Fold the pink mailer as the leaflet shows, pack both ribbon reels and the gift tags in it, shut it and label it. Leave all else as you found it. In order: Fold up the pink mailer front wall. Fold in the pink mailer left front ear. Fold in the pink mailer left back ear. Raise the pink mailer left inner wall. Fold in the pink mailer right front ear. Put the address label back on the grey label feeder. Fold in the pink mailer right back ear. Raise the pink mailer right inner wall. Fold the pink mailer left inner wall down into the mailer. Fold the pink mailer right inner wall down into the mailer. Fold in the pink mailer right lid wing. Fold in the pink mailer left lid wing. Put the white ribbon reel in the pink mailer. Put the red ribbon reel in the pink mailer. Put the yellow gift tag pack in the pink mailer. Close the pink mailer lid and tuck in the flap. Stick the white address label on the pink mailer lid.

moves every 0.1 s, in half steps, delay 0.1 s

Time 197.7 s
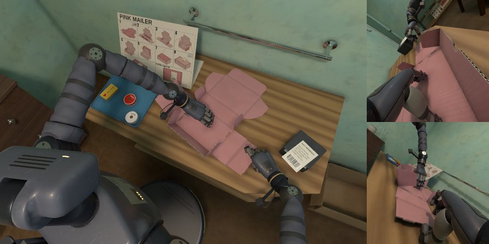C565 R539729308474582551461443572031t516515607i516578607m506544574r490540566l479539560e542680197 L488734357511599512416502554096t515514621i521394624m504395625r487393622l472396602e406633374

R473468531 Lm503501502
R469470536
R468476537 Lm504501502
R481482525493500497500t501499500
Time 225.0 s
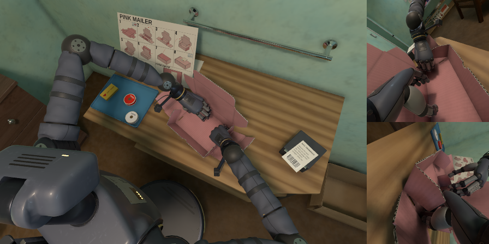C565 R515732332536585539425501566000t515537625i521550624m504552624r488548621l472550609e549676229 L486711353517598505419511558057t515488625i521419626m504414625r487413622l473410609e391625375

L451458434473522465500t500499500i500503500m500505500r500505500l500505500
L448478422472522466500t500501500i500501500m499500500r500504500l500505500
L444492420472522466500t501488499i500506499m500502500
L442512421472522466500t500498500i500501500m500501500
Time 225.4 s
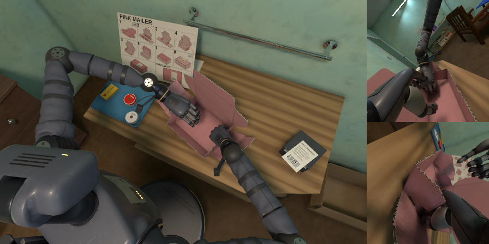C565 R515732332536585538425501566000t515537625i521550624m504552624r488548621l472550609e549676229 L475702337539590483436540565051t515487624i521421626m504420625r487421622l473419609e368644376

L449532431474520467500t500494500i500504500m500503500
L473562458482512478500t499503500i500498500m500501500
L496586488m500499500
L513586508497502500500t500503500i500498500m500499500
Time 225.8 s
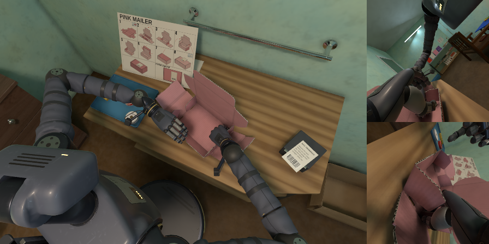C565 R515732332536585538425502566000t515537625i521550624m504552624r488548621l472550609e549676229 L467709324553578466453560564044t515482624i521423625m504423625r487422622l473420609e360663372

L519568516
L520532518
L520498518
L519484521
